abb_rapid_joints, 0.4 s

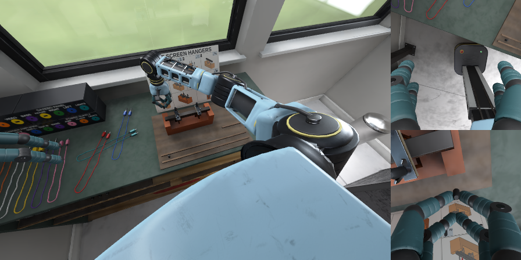R joints 64 23 -58 62 59 -95 -29, 590 -189 122, 1 0 -100, 51 86 1, 4, tips 18 -9 130, 19 11 130, -19 5 131, -19 -6 130. L joints 134 58 -105 121 -59 98 -28, 360 199 379, 0 0 -100, 0 -100 0, 112, tips 19 66 131, 19 -66 131, -19 -66 131, -19 66 131. Torso joints 745. Base. Head -36 58. Camera 109 -40 630, 42 -31 -85, -59 -81 0
T_ROB_R: MoveAbsJ [63.5,23.4,-58.2,62.2,58.5,-94.6,-28.6], vmax, fine, tool0;
T_ROB_R: g_MoveTo 4.4;
T_ROB_R: Set_thumb [18.4,-9.4,130.0];
T_ROB_R: Set_index [18.6,11.1,130.1];
T_ROB_R: Set_middle [-18.6,5.0,130.7];
T_ROB_R: Set_ring [-18.6,-5.5,130.3];
T_ROB_L: MoveAbsJ [134.0,57.8,-105.0,121.2,-58.8,97.6,-27.6], vmax, fine, tool0;
T_ROB_L: g_MoveTo 111.7;
T_ROB_L: Set_thumb [18.5,66.1,131.0];
T_ROB_L: Set_index [18.6,-66.1,131.1];
T_ROB_L: Set_middle [-18.6,-66.1,131.1];
T_ROB_L: Set_ring [-18.6,66.1,131.0];
Set_torso [745.0];
Set_base [0.0,0.0,0.0];
Set_head [-36.2,58.4];

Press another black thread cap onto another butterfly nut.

T_ROB_R: MoveAbsJ [55.7,39.8,-50.5,94.9,64.4,-106.6,21.7], vmax, fine, tool0;
T_ROB_R: g_MoveTo 0.3;
T_ROB_R: Set_thumb [18.4,0.9,125.2];
T_ROB_R: Set_index [18.6,-6.2,121.2];
T_ROB_R: Set_middle [-18.6,-13.7,120.1];
T_ROB_R: Set_ring [-18.6,12.3,120.2];
T_ROB_L: MoveAbsJ [134.0,57.7,-105.0,121.1,-58.7,97.8,-27.5], vmax, fine, tool0;
Set_torso [744.0];
